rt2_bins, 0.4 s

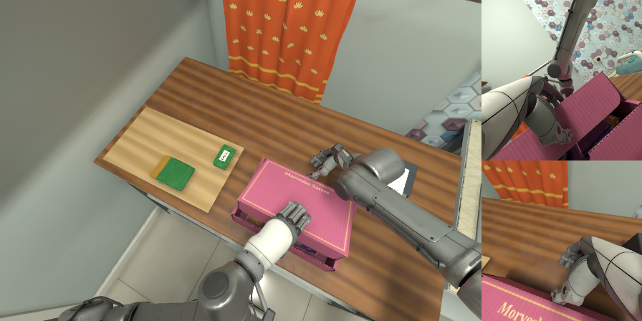R 740 2 58, -32 50 -80, 93 0 -37, 53, tips 13 17 134, 24 85 136, 6 86 135, -11 86 131. L 528 -6 151, 59 -16 -79, -76 21 -62, 54, tips 13 -16 134, 25 -86 136, 6 -86 135, -11 -86 131. Base. Camera 385 37 729, 37 24 -90, 47 -88 -4

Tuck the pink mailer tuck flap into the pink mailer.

0 128 128 128 128 128 128 122 128 128 128 128 128 128 128 128 128 128 128 128 121 129 111 124 114 129 123 128 128 128 128 128 128 128 128 128 128 128 128 128 128 128
